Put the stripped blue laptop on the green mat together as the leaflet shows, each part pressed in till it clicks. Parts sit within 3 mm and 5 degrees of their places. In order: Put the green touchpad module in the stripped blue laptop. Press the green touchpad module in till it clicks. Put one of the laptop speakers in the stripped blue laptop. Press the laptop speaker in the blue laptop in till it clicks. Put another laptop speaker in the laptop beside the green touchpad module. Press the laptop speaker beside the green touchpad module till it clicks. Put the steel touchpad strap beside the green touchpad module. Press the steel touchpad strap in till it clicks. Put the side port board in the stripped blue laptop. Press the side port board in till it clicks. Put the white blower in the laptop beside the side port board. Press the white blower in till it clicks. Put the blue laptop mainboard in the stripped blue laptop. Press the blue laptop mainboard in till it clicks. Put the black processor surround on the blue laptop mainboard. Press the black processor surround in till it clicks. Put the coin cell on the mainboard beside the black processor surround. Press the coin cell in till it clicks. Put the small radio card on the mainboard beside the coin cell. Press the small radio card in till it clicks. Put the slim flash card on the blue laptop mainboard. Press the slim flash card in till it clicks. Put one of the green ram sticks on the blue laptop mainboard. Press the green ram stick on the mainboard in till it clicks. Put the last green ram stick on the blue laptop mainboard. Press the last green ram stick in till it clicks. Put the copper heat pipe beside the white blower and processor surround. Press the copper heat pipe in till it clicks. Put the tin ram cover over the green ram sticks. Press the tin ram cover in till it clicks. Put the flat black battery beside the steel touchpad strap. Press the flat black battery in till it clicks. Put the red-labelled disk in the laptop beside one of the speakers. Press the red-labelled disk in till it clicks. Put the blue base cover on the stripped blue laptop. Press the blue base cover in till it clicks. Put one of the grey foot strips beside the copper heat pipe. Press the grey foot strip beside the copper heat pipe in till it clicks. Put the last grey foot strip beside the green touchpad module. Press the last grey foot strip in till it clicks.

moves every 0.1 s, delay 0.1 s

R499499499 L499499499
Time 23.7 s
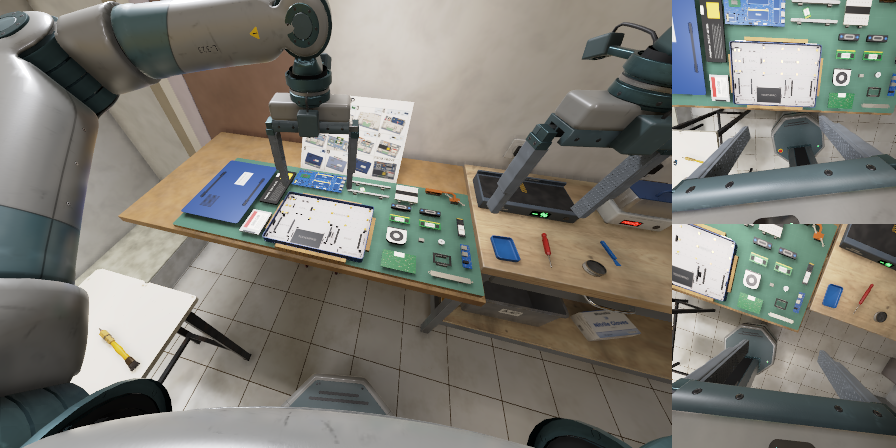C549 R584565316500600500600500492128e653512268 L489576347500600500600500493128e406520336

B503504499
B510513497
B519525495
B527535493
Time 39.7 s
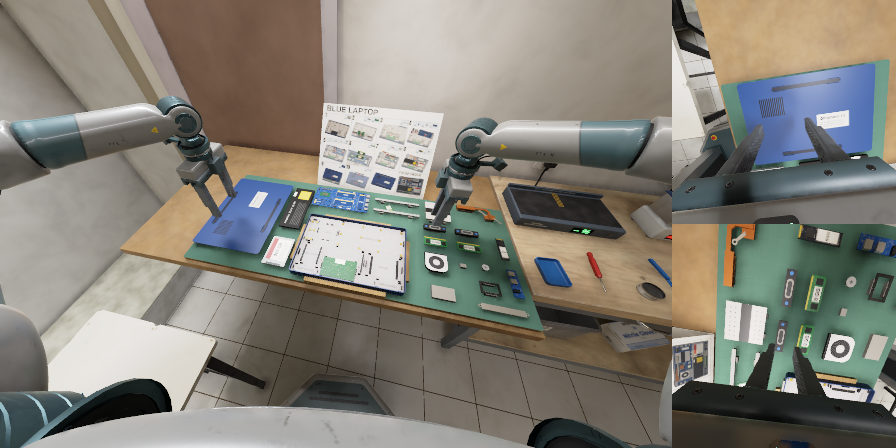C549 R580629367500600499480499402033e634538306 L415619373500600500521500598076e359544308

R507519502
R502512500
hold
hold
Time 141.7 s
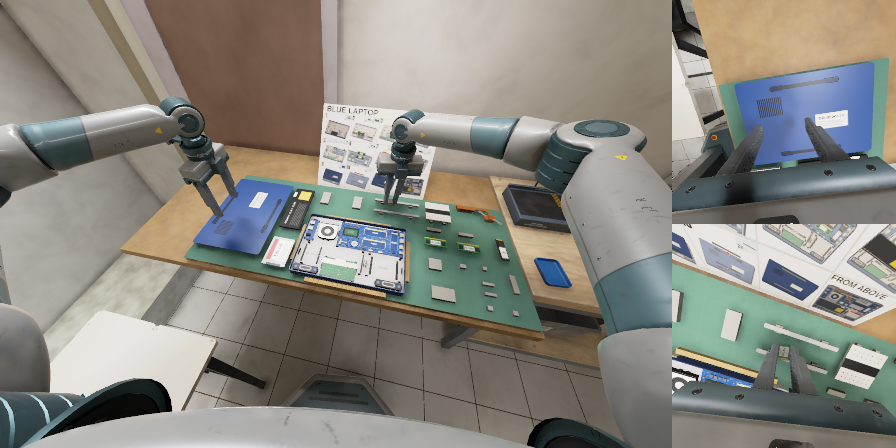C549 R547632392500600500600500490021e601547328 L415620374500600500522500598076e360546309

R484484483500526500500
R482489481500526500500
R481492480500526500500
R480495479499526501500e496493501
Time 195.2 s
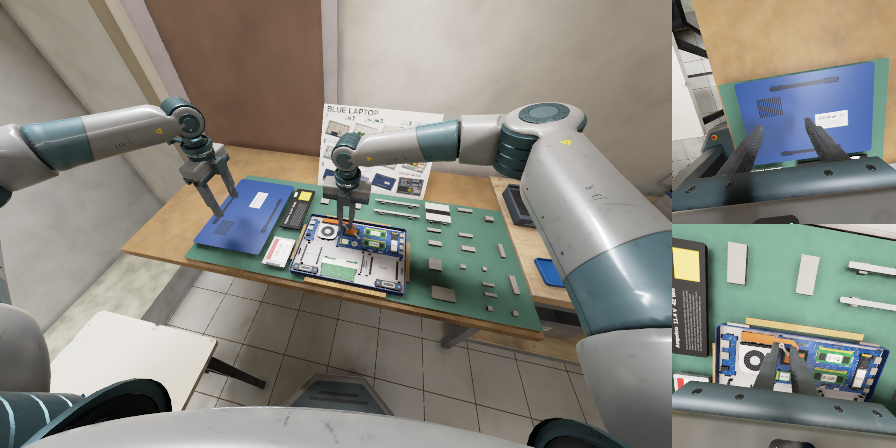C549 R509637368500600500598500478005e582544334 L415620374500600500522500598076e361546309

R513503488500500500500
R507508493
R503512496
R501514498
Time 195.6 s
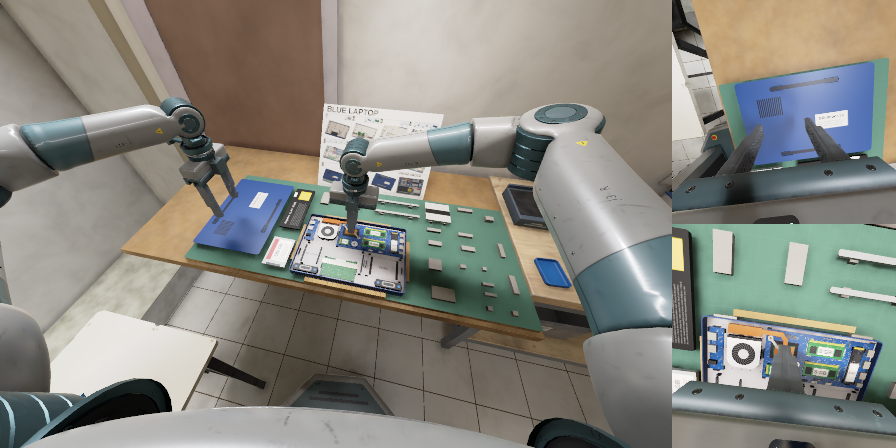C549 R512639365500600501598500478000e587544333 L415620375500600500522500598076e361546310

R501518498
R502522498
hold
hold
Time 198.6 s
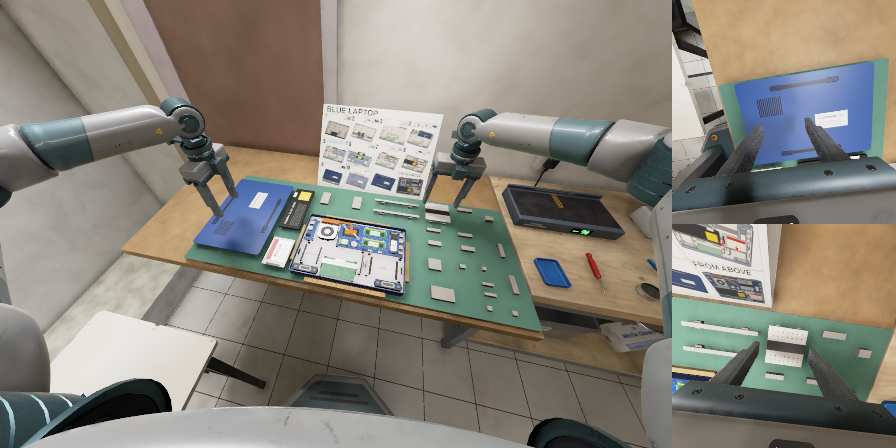C549 R589632388499600500598501479090e626544313 L415620374500600500522500598076e360546309

hold
hold
hold
hold
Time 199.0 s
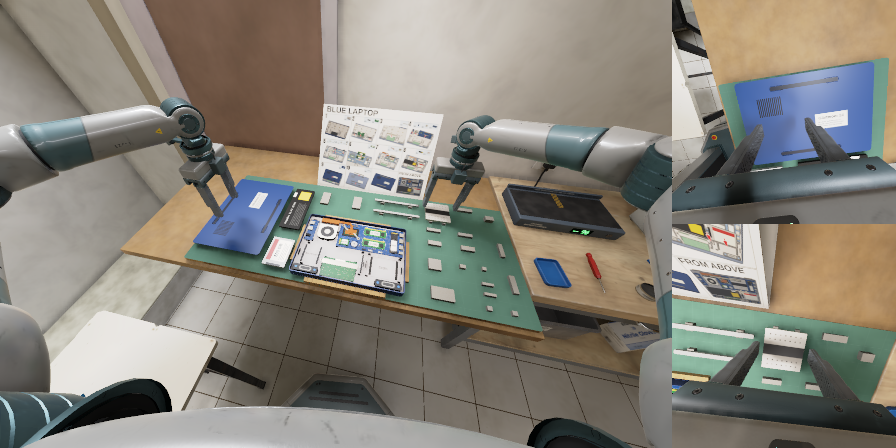C549 R590635388500600500598500479090e626546313 L415620374500600500522500598076e360546309

hold
hold
R499499499
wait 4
R500506498
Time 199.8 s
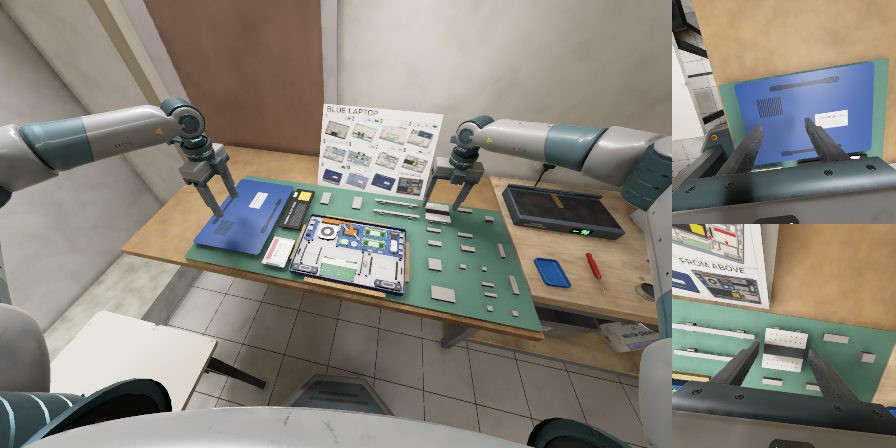C549 R590635388500600500598500479090e626546314 L415620374500600500522500598076e360546309

R500512498
R500516498
R500514499e495506504
R501510499
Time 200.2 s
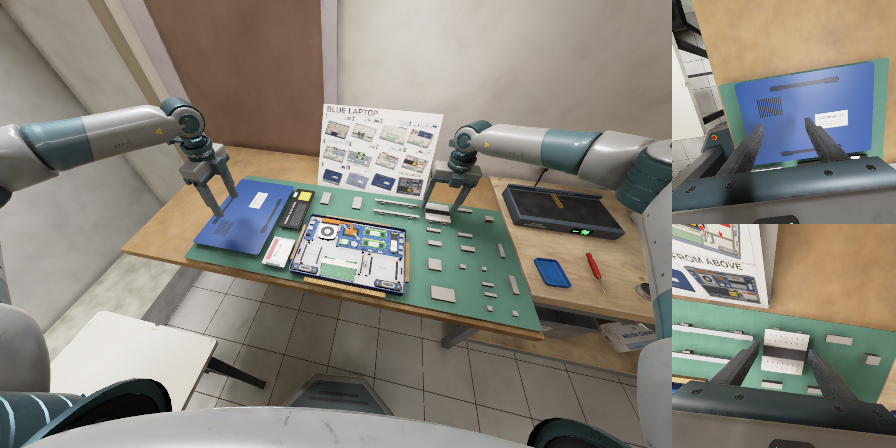C549 R589640388500600500598500479090e626548314 L415620374500600500522500598076e360546309

hold
hold
R500499498500500500489
hold
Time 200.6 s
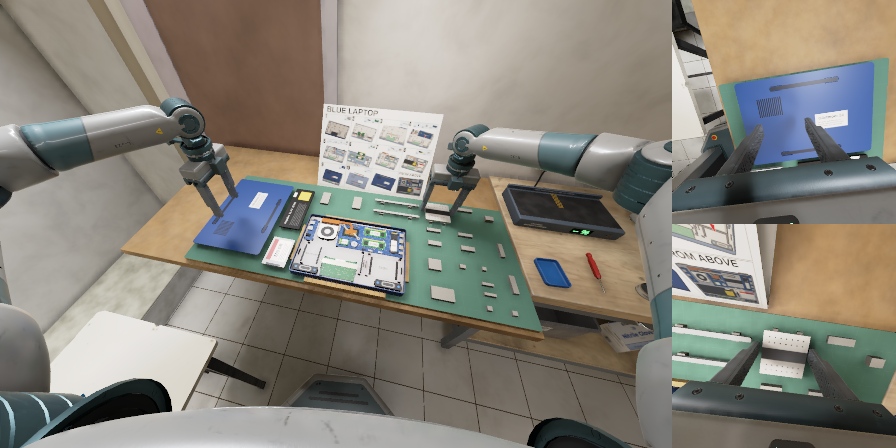C549 R590641388500600500598500479083e625548314 L415620374500600500522500598076e360546309

hold
hold
R500497499
R500487499500500500497
R498475498
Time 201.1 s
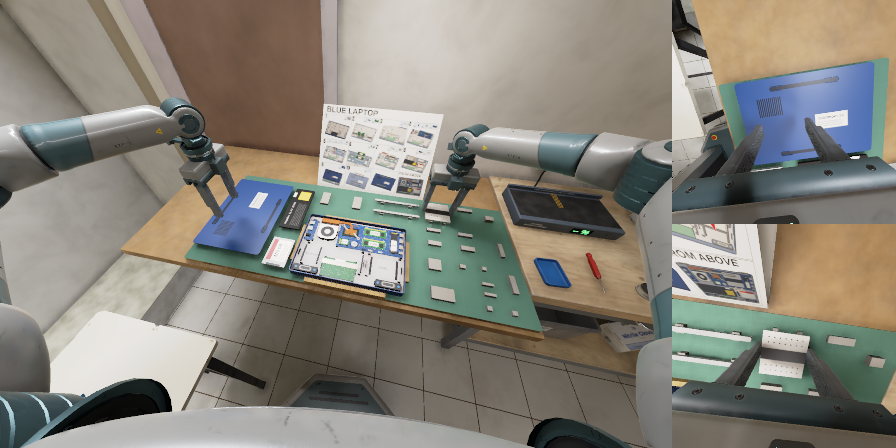C549 R589640388500600500598500479081e625548314 L415620374500600500522500598076e360546309

R488466493
R475464486
R459471478
R447480472
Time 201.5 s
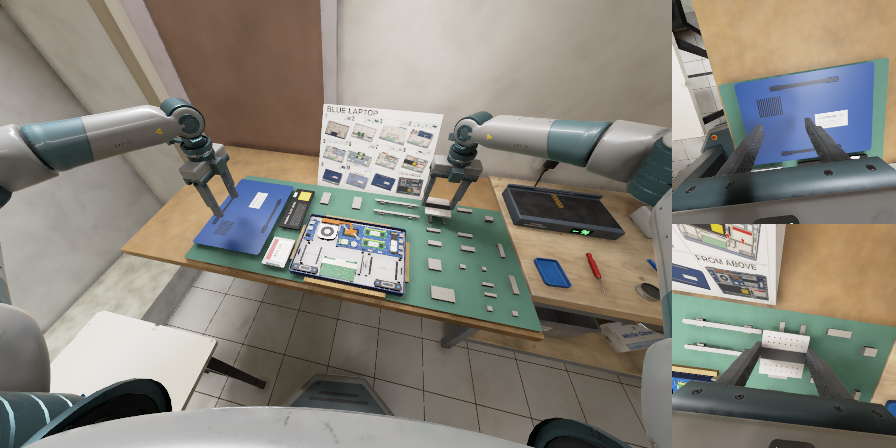C549 R583630385500600500598500479081e626542313 L415620374500600500522500598076e360546309

R439490469500500500500e485488510
R436495467e481490513
R436498467
R435499466
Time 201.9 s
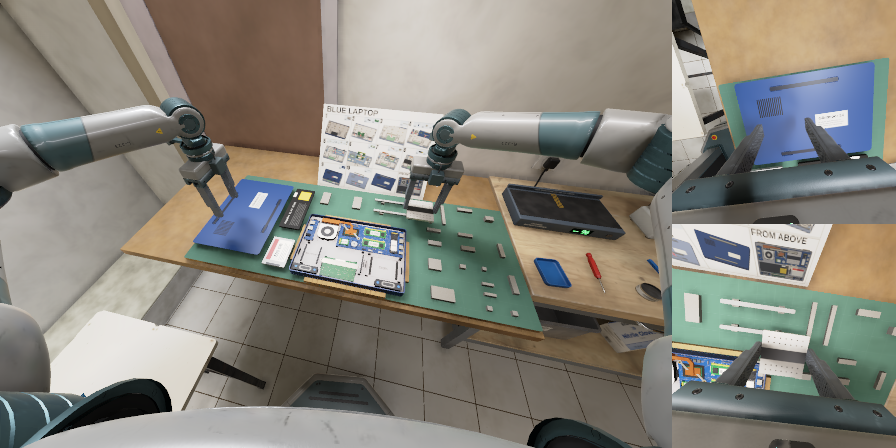C549 R563627375500600501598500478081e621538316 L415620374500600500522500598076e360546309

R436500467
R437500467
R443503470
R449507473
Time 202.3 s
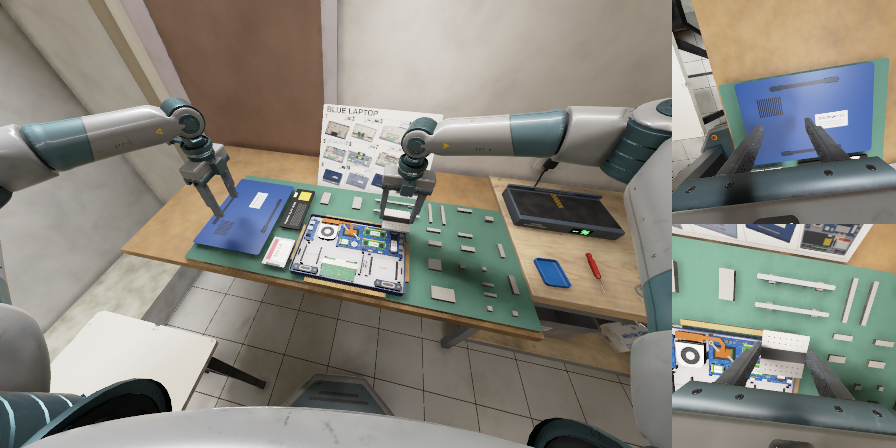C549 R542628365500600501598500478081e613537322 L415620375500600500522500598076e360546309

R461514479
R473520484
R485522490e485511508
R494519495e491510505
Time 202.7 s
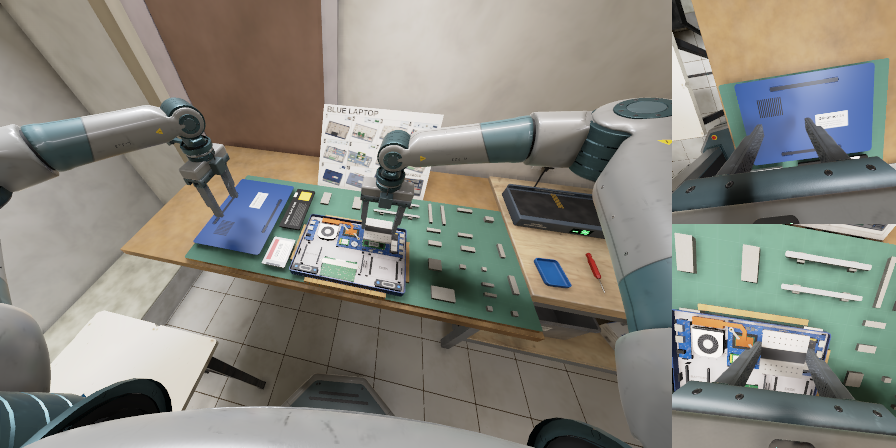C549 R532633360500600500598500478081e607539325 L415620375500600500522500598076e361546309

R498512498
hold
hold
hold
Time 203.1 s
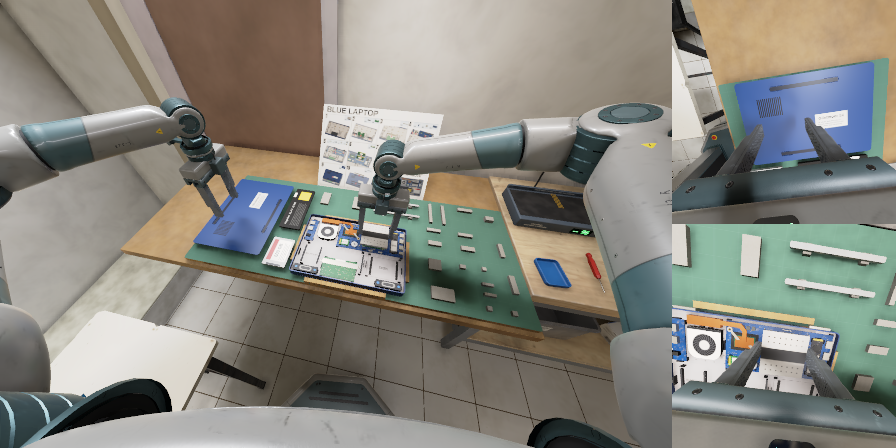C549 R531637359500600500598500479081e605542326 L415620374500600500522500598076e360546309

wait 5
R502499499
hold
hold
hold
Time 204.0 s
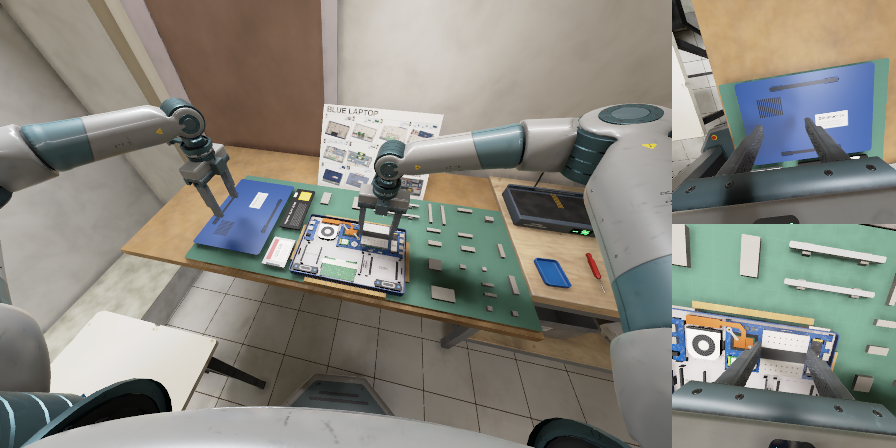C549 R531637360500600500598500479081e605542326 L415620374500600500522500598076e360546309

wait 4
R500502499
R500504499
R500506499499500500500
R500505499
R501504499
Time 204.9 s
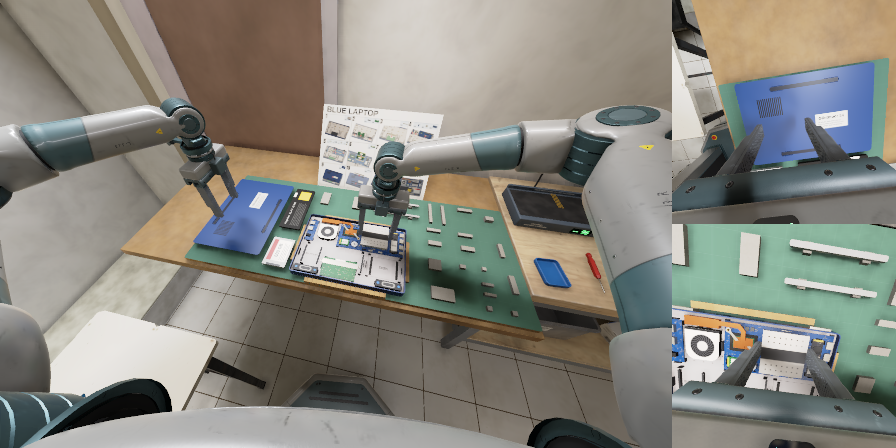C549 R531638360500600500598500479081e605543327 L415620375500600500522500598076e360546309

R501503499
hold
R501500499501500500504
hold
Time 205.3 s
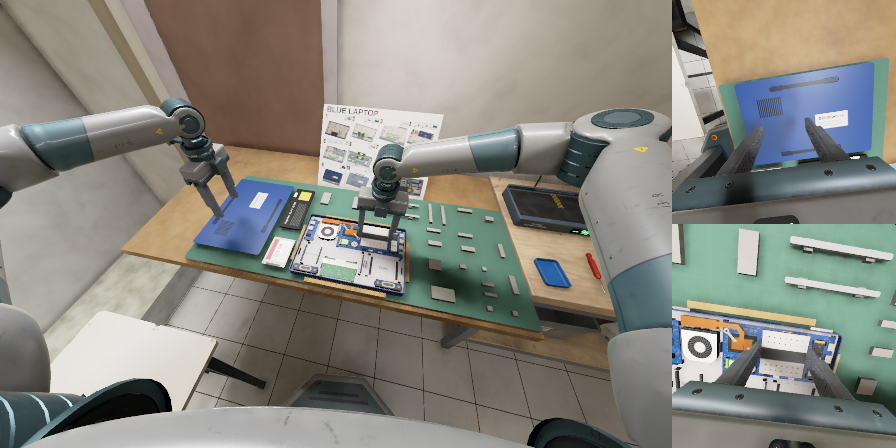C549 R531640360500600499598500479081e605544327 L415620374500600500522500598076e360546309

hold
hold
hold
R501495498
R501492498
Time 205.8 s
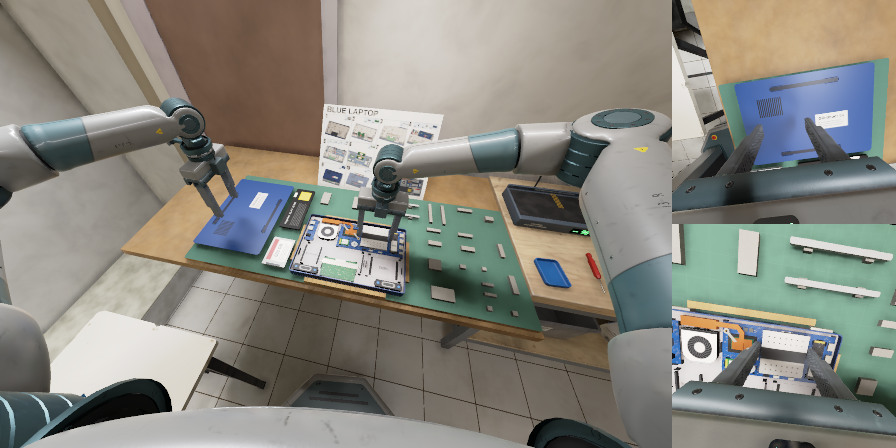C549 R531640360500600500598500479085e605543327 L415620374500600500522500598076e360546309

hold
R500495499500500500469
R500498497
R500499496
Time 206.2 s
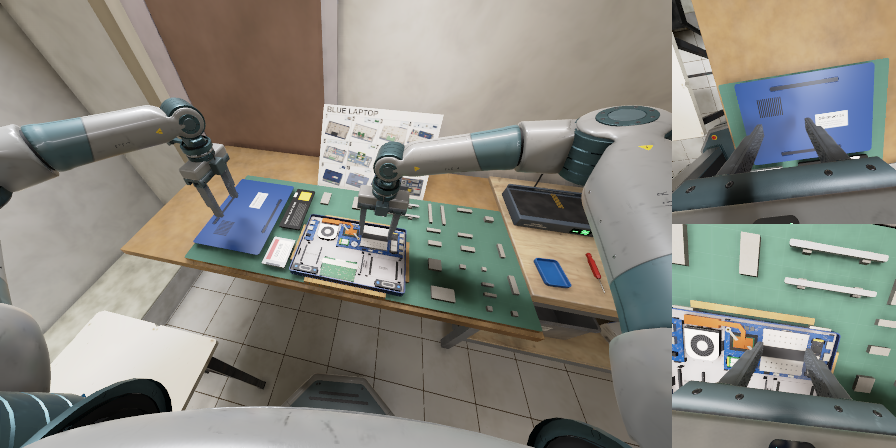C549 R531638359500600500598500479060e605542327 L415620375500600500522500598076e360546309

R500499494
R500500494
R500503495
R500507496
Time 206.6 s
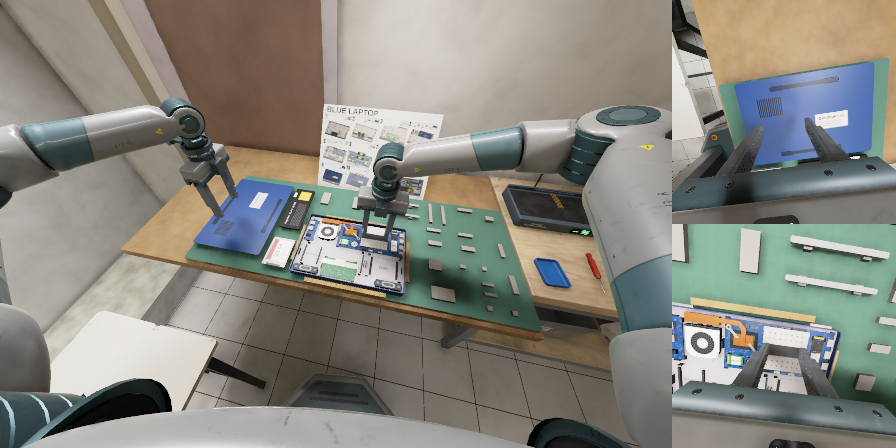C549 R531638358500600500598500479054e605542326 L415620374500600500522500598076e360546309

R501511498
R501513499
R501517499
R501521499
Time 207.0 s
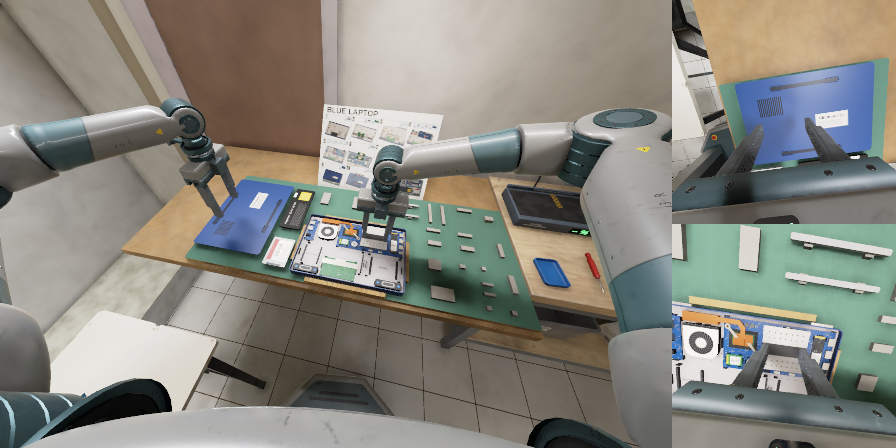C549 R531639359500600500598500478054e605544328 L415620375500600500522500598076e361546310

R501521499
hold
hold
hold
hold
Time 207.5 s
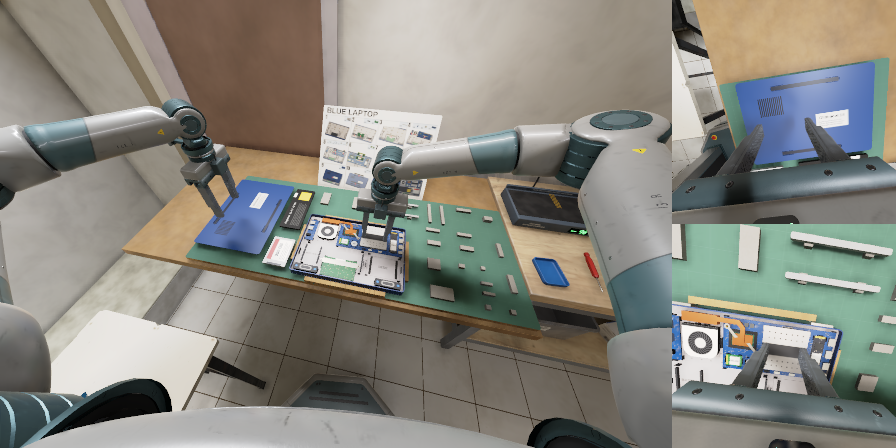C549 R531639359500600500598500479054e605544328 L415620376500600500522500598076e361547312

R501509499 L509500504500492500500
R502496498 L517501507500484500500
R506480496 L524502509500478500500
R514465491500500500497 L527502509500476500500
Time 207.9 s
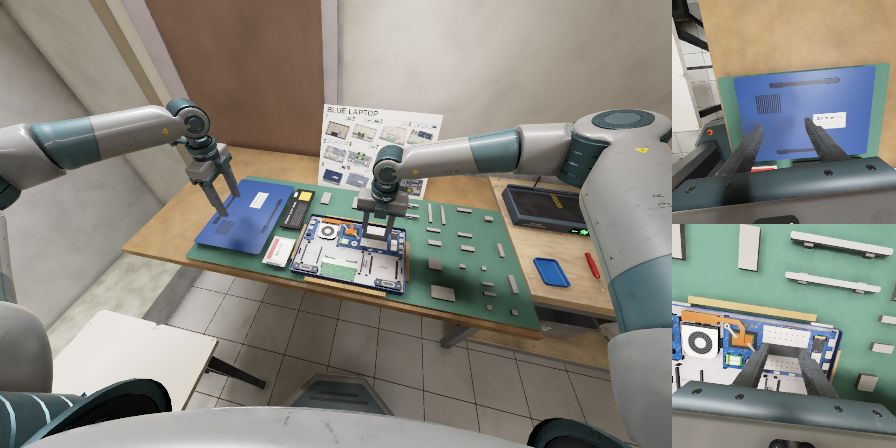C549 R531638358500600499598500478054e606543326 L419621376500600499509501600076e363547312

R528457482501500500497e530471482 L528500507501475500500e519498518
R542461473501500500496e542475474 L528500506501475500500e521498518
R553473468e552483466 L528501507501475500500
R559484466500500500494e555490461 L528502509500475500500
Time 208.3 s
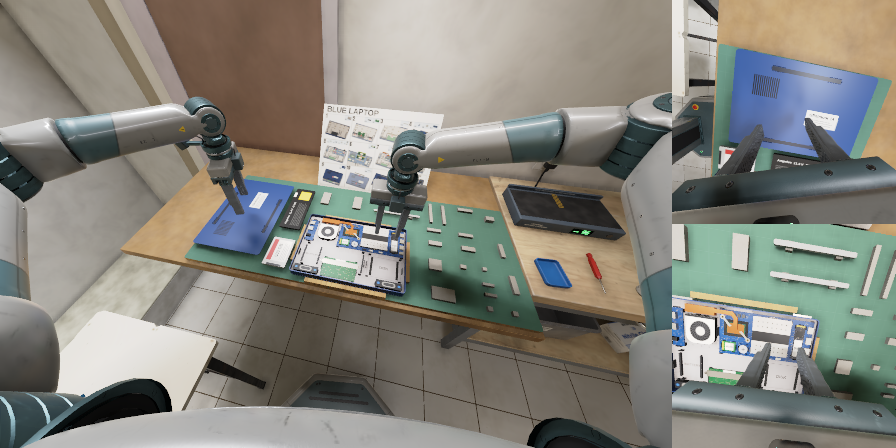C549 R542626351500600501598500478047e618535319 L428622379500600500481500598076e369546318

R561491465e555494457 L527503510500474500500
R561493464499500500495 L527503509500474500500
R561494463 L527503508500475500500
R561494463499500500495 L527502508500475500500
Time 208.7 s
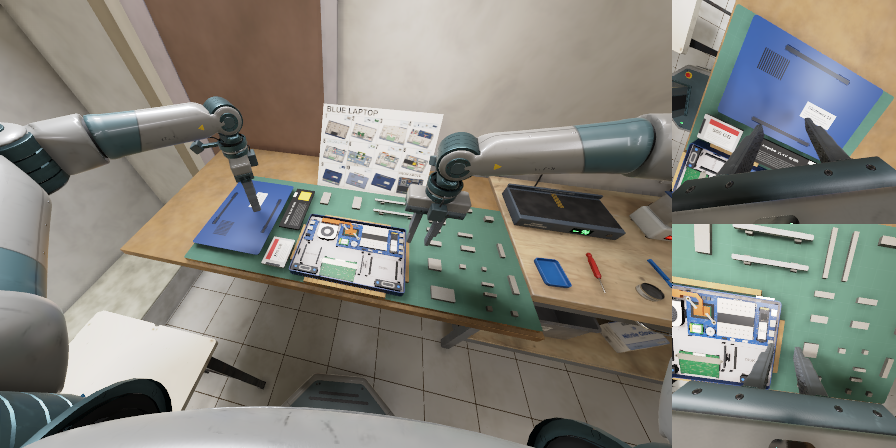C549 R562623340500600501598500478036e636533303 L436623382500600500453500588076e375546323

R561494464 L527502508501475500500
R560494465e542504442 L527502509501475500500
R555495467e536504444 L526503509501475500500
R549495470e531505447 L526503509500475500500
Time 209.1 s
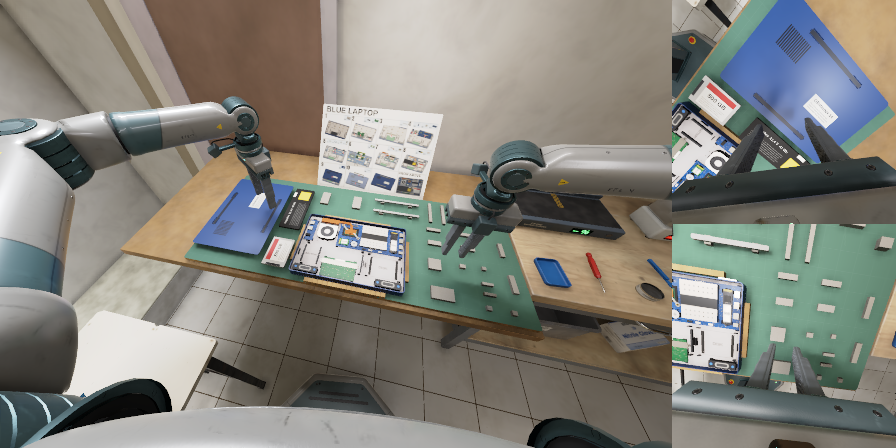C549 R581621329499600500598501478031e651535284 L445624386500600500430500572076e382547328

R541496475e525506454 L526503509500474500500
R534496479 L526503509500474500500
R522498486 L526504509501474500500
R512498492 L526506509501475500500
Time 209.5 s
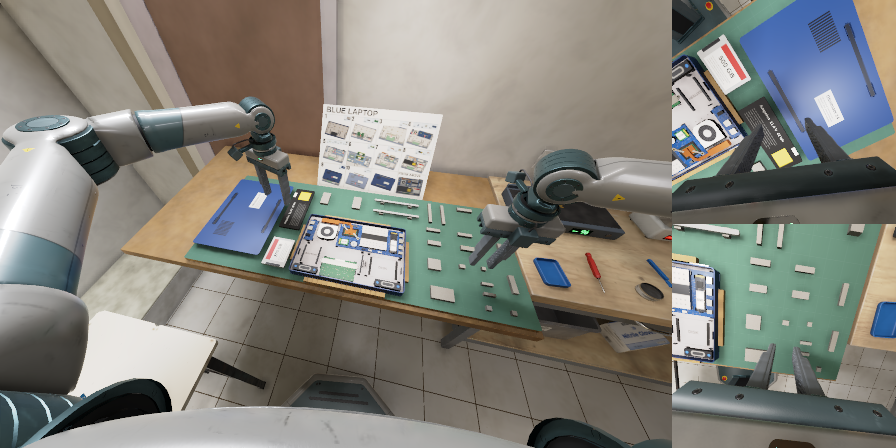C549 R593621322499600500598501478031e658537269 L453625389500600500413500549076e390548333

L525507509501475500500
L525510508500477499500
R499499499 L522515507500483499500
L519520506
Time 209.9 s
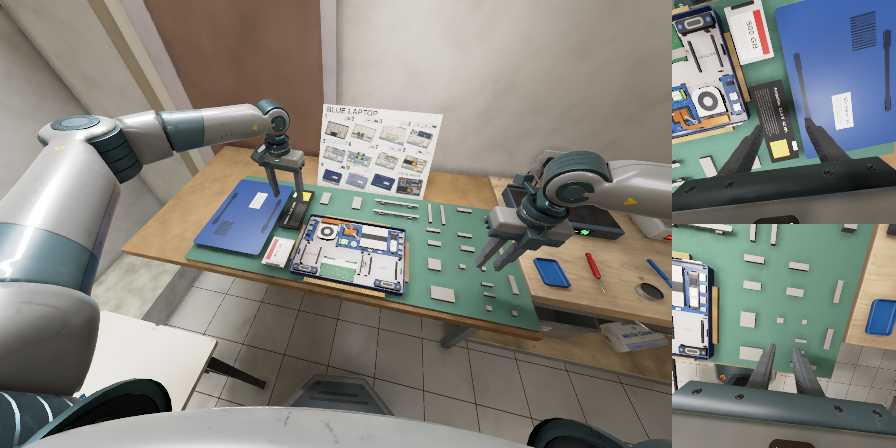C549 R594621321500600500598500478031e659537268 L461628392500600500404500527076e395550336

L512521504
L506519502
L502513500
hold
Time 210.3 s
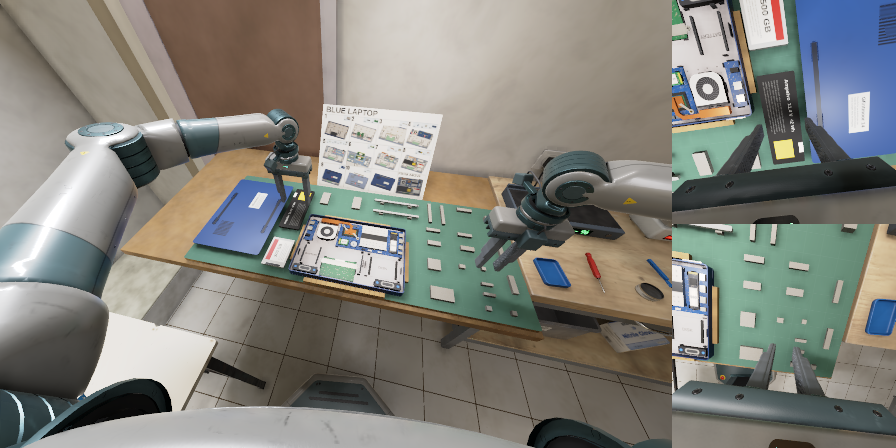C549 R594621321500600500598500478031e659537268 L465635393500600500402500521076e401554338

hold
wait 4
R498499499
hold
hold
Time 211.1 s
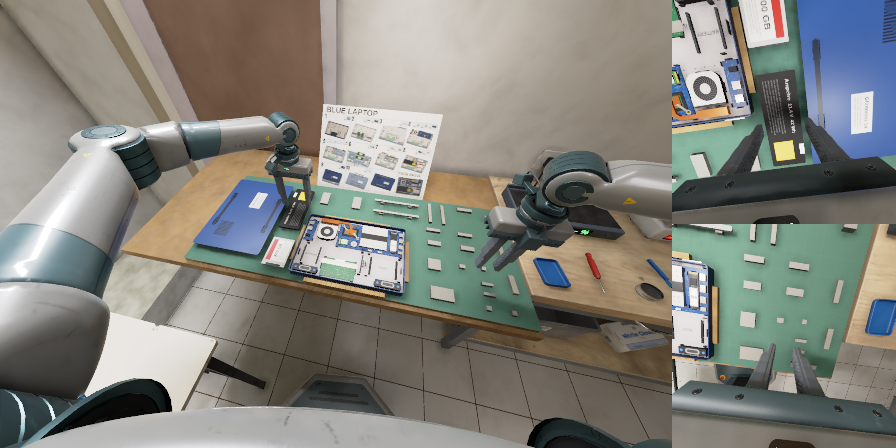C549 R594621321500600500598500478031e659537268 L465636393500600500402500522076e401554338

hold
hold
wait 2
L500506499500500500503
L501512498
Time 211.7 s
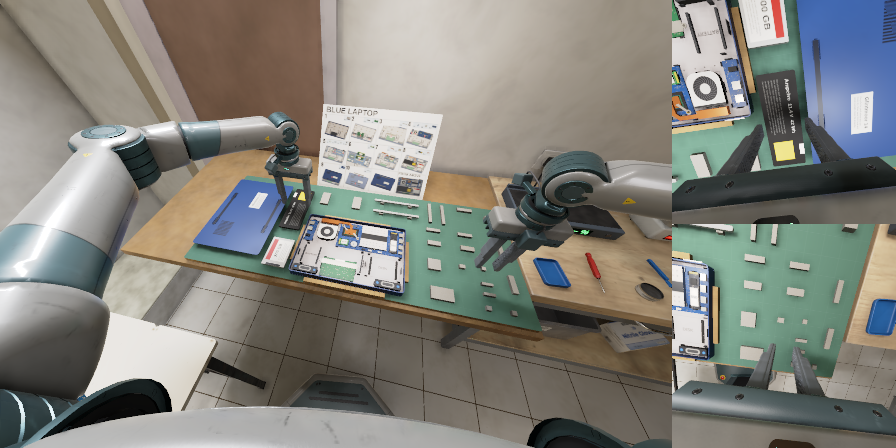C549 R594621321500600500598500478031e659537268 L465636393500600500402500522079e401554338

L501516498
L500515498
L500510499
hold
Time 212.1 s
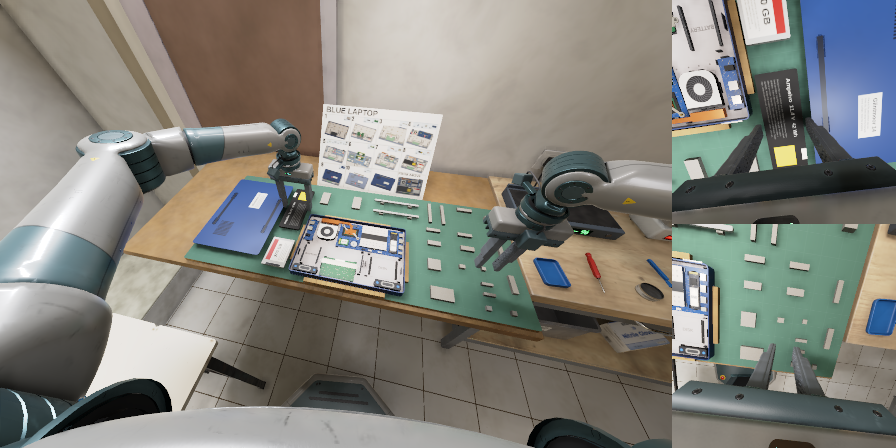C549 R594621321500600500598500478031e659537268 L465641393500600500402500522079e401557338

hold
L499500499500500500490
hold
hold
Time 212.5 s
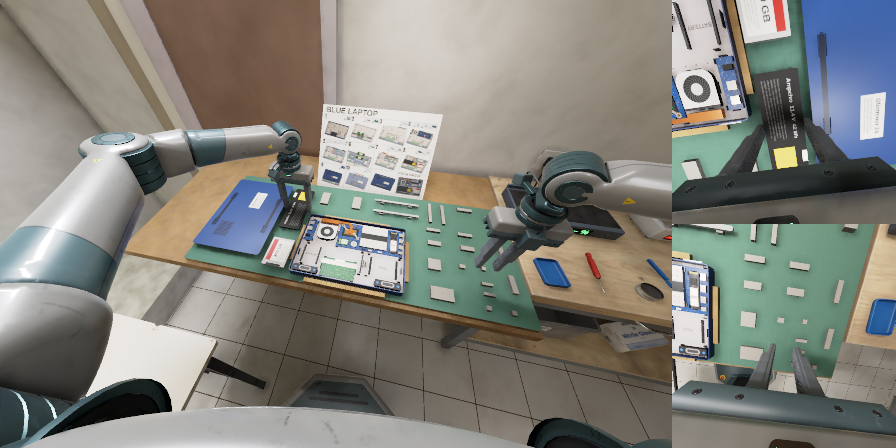C549 R594621321500600500598500478031e659537268 L466641393500600500402500522071e402558338

L499499499500500500497
L499497499
L499488499500502500500e501491501
L499478498501505500500
L502470495501512500500
L505467490500518500500
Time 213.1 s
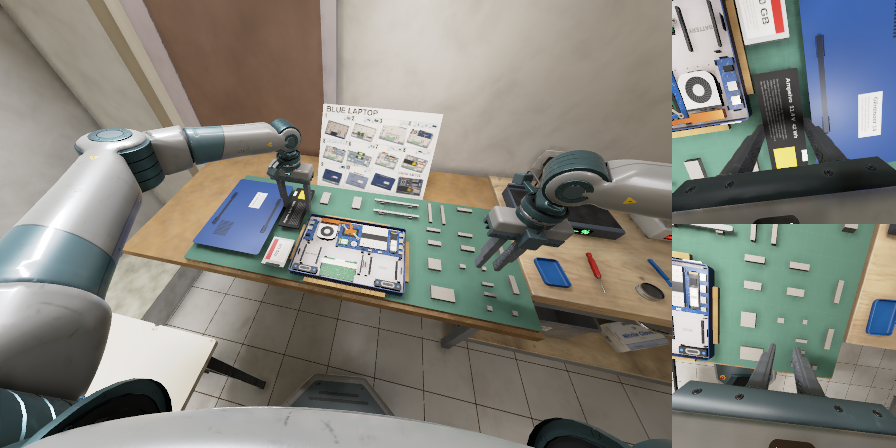C549 R594620321500600500598500478031e659537268 L465637393500600500403500525071e401553338

L509472483500522500500
L512478477500524500500
L514485473500524500500
L515489471500525500500
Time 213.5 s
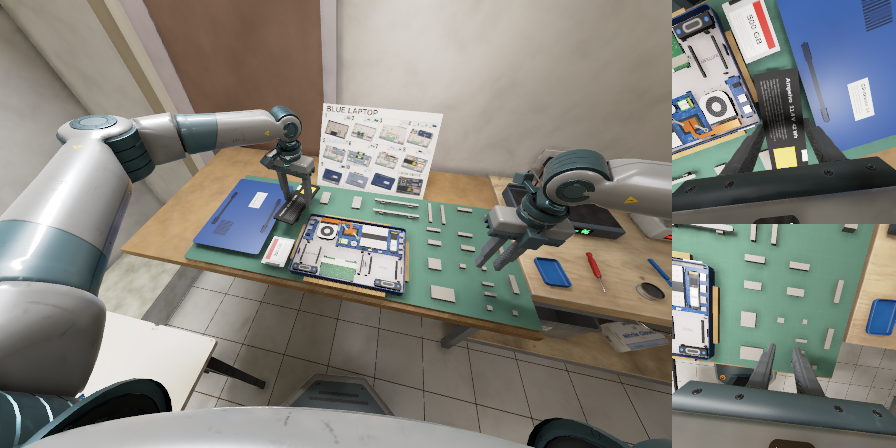C549 R594620321500600500598500478031e659537268 L468630389500600500410500544071e400550338

L516494469499525500500
L516496469499525500500
L516498469499525500500
L516498469500524500500
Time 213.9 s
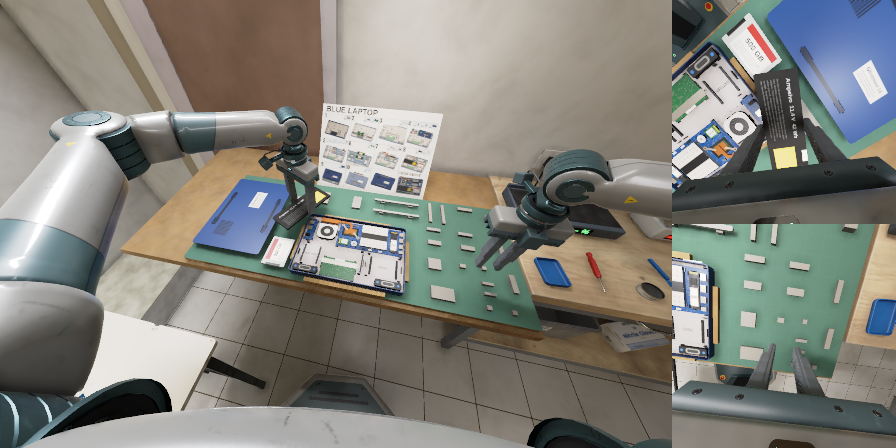C549 R594620321500600500598500478031e659537268 L474627378500600500429500570071e399548338

L516499468500524500500
L517499468500525500500
L517499468499525500500
L516499469499525500500
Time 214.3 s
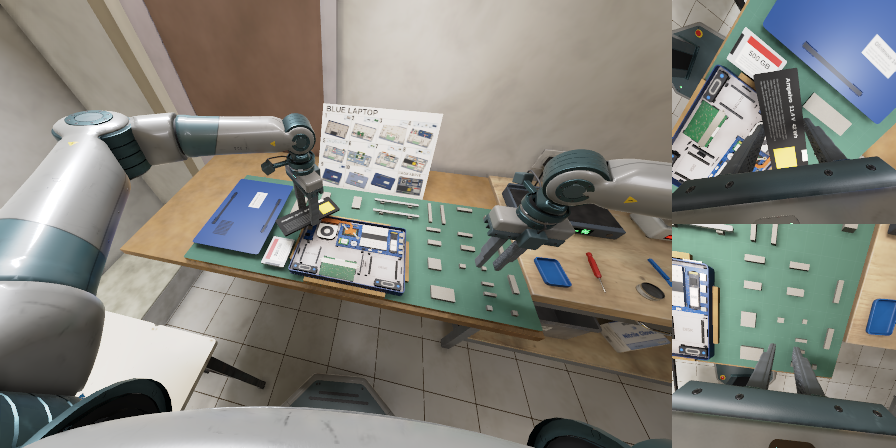C549 R594620321500600500598500478031e659537268 L479627370500600501447499585071e400548338

L516499469499525500500
L516498469500525500500e509497504
L516498469500525500500e510497504
L516499469500524500500e511498504
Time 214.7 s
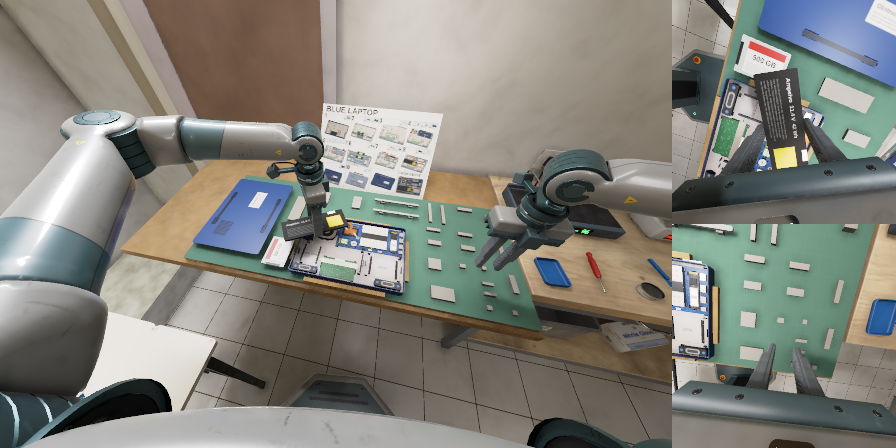C549 R594620321500600500598500478031e659537268 L485627359500600500477500597071e404548339

L516500469500524500500e512501504
L516501469500524500500e513501505
L516503469499524499500
L516507470499523499500
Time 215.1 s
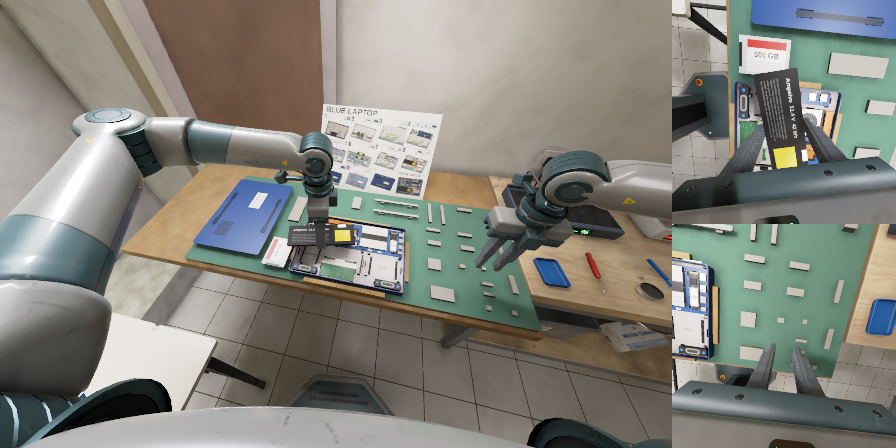C549 R594621321500600500598500478031e659537269 L490628350499600501501499600071e406548340

L513513474499516500500
L510519479
L506521487500503500500
L502518493
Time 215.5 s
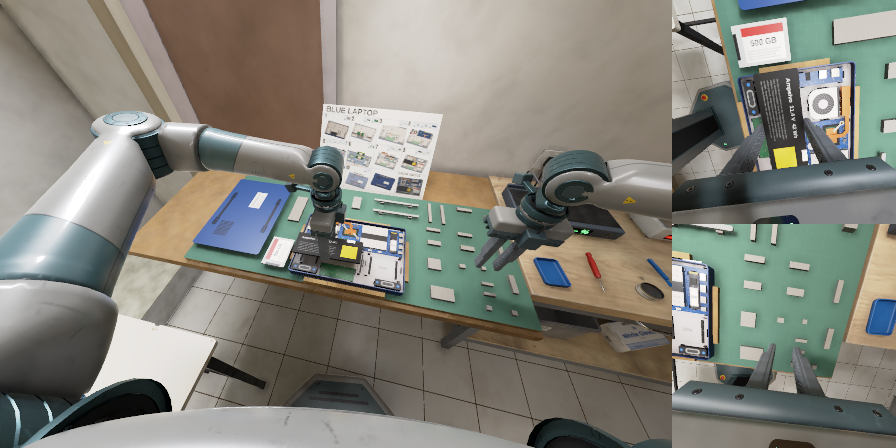C549 R594620322500600500598500478031e659537269 L495633341499600500522500598071e412552342

L500512497
hold
hold
hold
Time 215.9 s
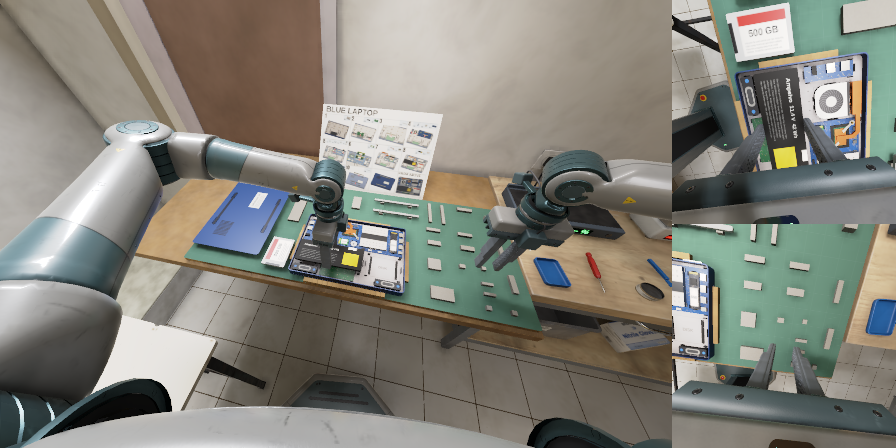C549 R594620322500600500598500478031e659537269 L495637340500600500522500598071e412554342

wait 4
L500501499
L500503499
L500504499
L499504499
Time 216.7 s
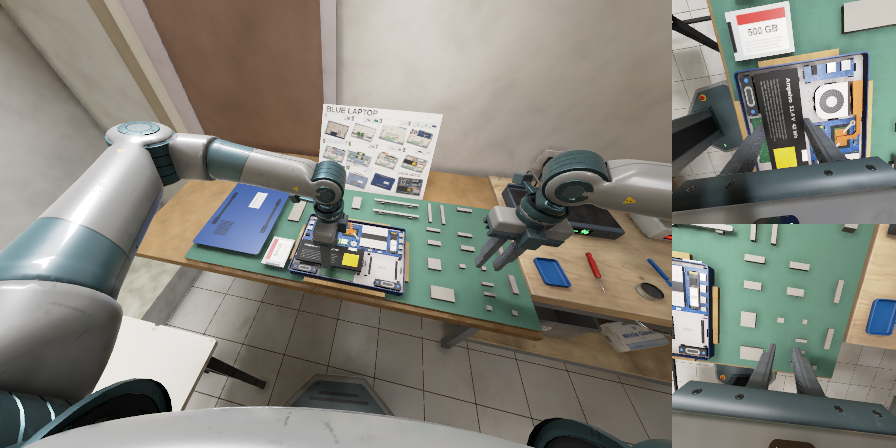C549 R594620322500600500598500478031e659537269 L496638340500600500522500598071e412555342

L499503499
L499502499
hold
L499500499500500500510
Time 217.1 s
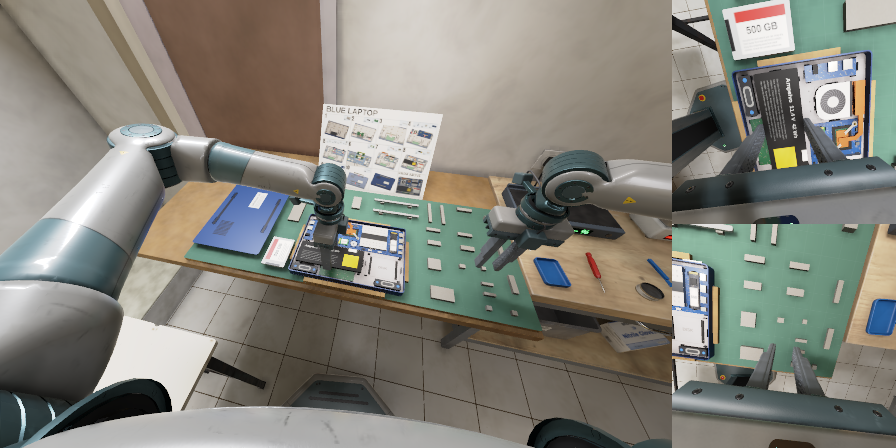C549 R594620322500600500598500478031e659537269 L496639340500600500522500598071e412556342

L499500499500501500504
L499499499
L499495499
L499491499
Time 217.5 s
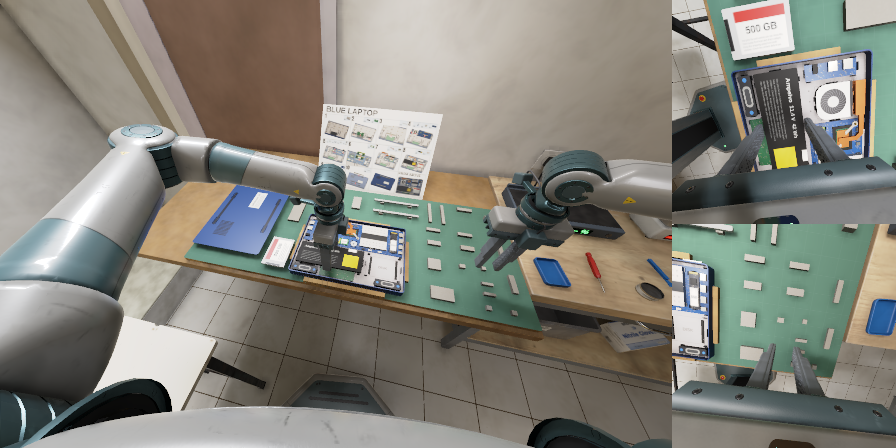C549 R594620322500600500598500478031e659537269 L496639340500600500522500597075e412556342

hold
hold
hold
L499498499500499500468
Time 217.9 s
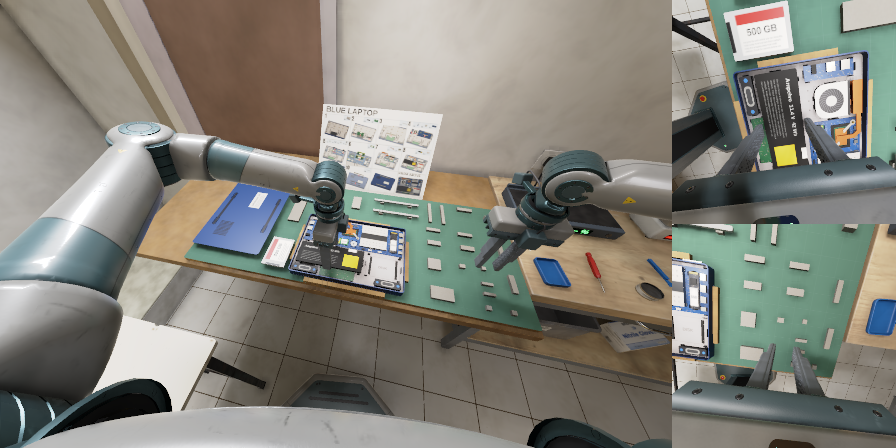C549 R594620322500600500598500478031e659537269 L496637340500600500523500597075e412555342

hold
hold
hold
L499500499
L499503499
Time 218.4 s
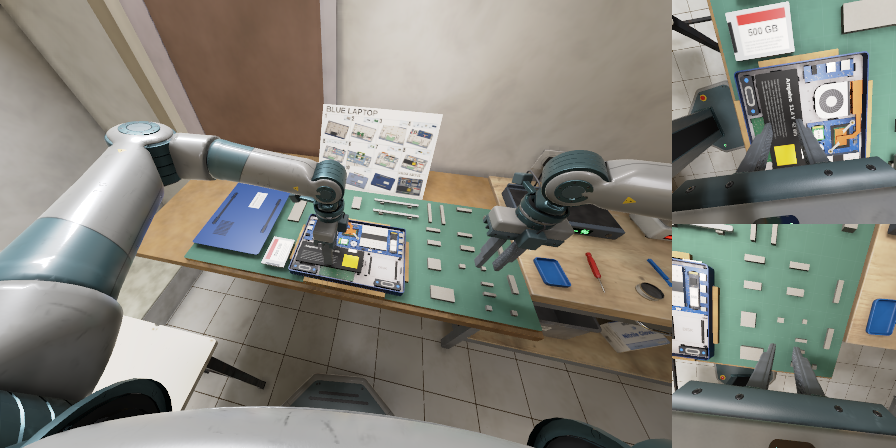C549 R594620322500600500598500478031e659537269 L496637340500600500522500598043e412555342

L499507499
L499510499
L499512499
L499515499
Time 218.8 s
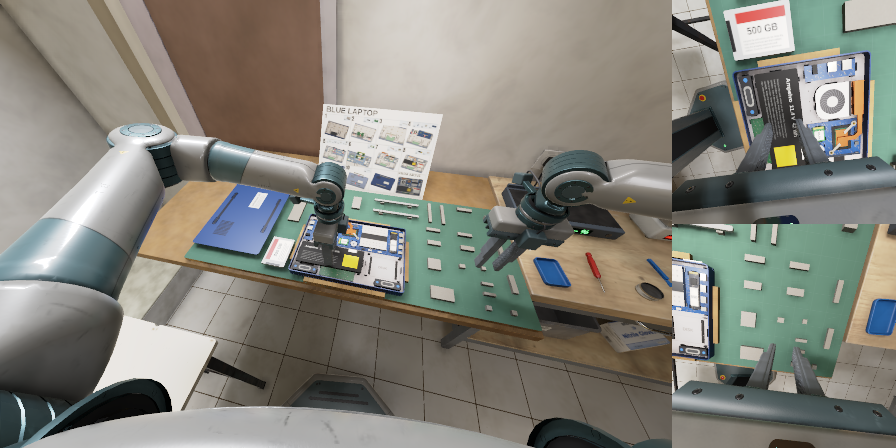C549 R594620322500600500598500478031e659537269 L496639341500600500522500598043e412556342

L499518499
hold
L499519499
hold
